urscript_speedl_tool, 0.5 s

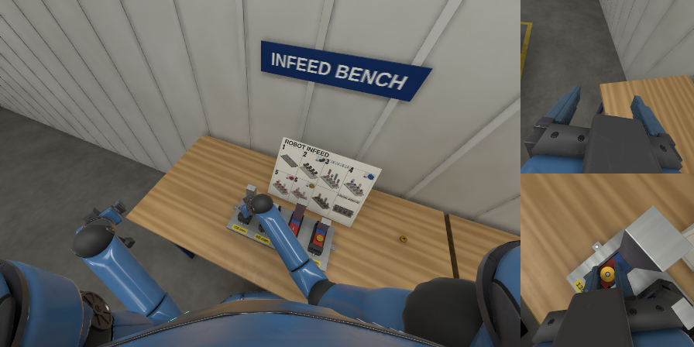R -60 767 394, -29 87 40, 81 1 58, 27. L -517 586 274, -56 60 57, 68 -5 73, 94. Base. Camera 851, 0 79 61, 100 0 0

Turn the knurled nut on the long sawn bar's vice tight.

speedl(in_tool([-0.001, 0.000, 0.001, -0.61, 0.00, 1.06]), a=5) # right
rq_move(255) # right
speedl(in_tool([0.000, 0.000, 0.000, 0.00, 0.00, 0.00]), a=5) # left
rq_move(0) # left
set_base([0.000, 0.000, 0.000])
